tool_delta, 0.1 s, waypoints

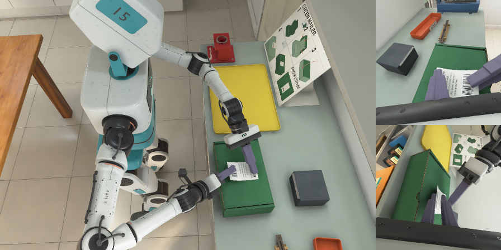R 122 1070 456, 66 46 59, 54 -84 5, 14. L 212 1077 459, 32 66 -68, -90 0 -43, 0. Base. Camera 1179, -3 85 53, 100 4 0

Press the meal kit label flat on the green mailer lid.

R499500500500499501500 L499516507500499500501 B500500500
